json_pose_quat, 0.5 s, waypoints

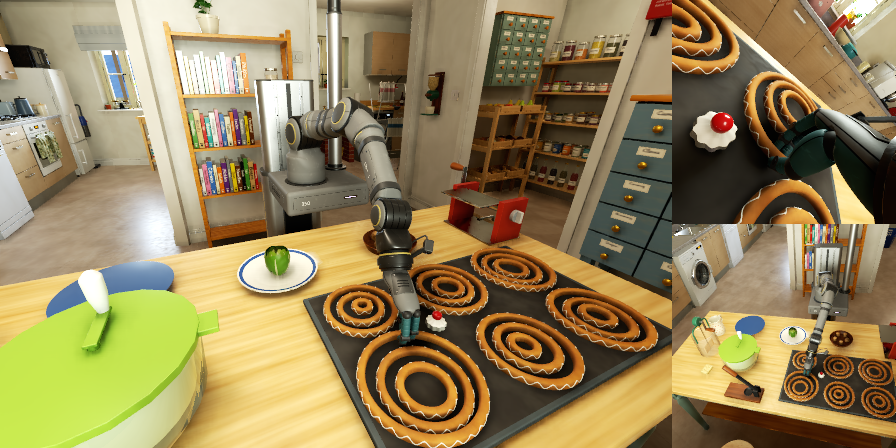R 686 -22 24, 0 1 -100, 94 -34 0, 9, tips 13 28 104, 18 49 105, 3 51 105. Base. Camera 1023 -301 433, -84 36 -41, 39 92 -1
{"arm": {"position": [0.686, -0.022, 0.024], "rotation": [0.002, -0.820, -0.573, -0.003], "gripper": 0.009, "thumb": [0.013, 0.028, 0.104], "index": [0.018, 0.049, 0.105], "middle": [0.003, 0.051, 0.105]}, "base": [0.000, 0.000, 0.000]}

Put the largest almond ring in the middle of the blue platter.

{"arm": {"position": [0.694, -0.027, 0.042], "rotation": [0.000, -0.822, -0.569, 0.001], "gripper": 0.000, "thumb": [0.014, 0.044, 0.098], "index": [0.017, 0.039, 0.101], "middle": [0.004, 0.046, 0.102]}}
